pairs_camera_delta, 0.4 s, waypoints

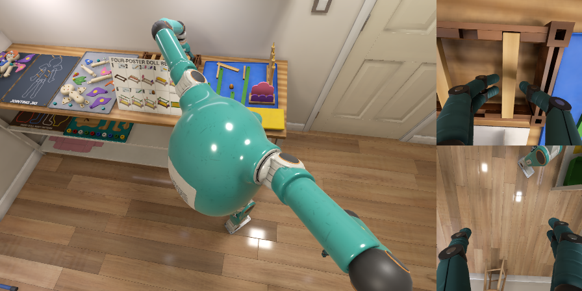R 406 349 884, 5 50 87, 2 -87 50, 126, tips 0 -75 146, 12 74 147, -12 74 147. L -209 -535 1442, 5 51 86, 99 11 -12, 33, tips 0 26 145, 12 -25 146, -12 -25 146. Base. Camera 1024, -5 -51 -86

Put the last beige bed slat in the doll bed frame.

R: index index_x=+0 index_y=+0 index_z=+0 middle middle_x=+0 middle_y=+0 middle_z=+0 | L: position x=+33 y=-15 z=-25 rotation rx=-0.5 ry=-4.5 rz=-7.6 grip=-1 thumb thumb_x=+0 thumb_y=+0 thumb_z=+0 index index_x=+0 index_y=+0 index_z=+0 middle middle_x=+0 middle_y=+0 middle_z=+0 | base forward=+0 left=+0 turn_left=+0.0
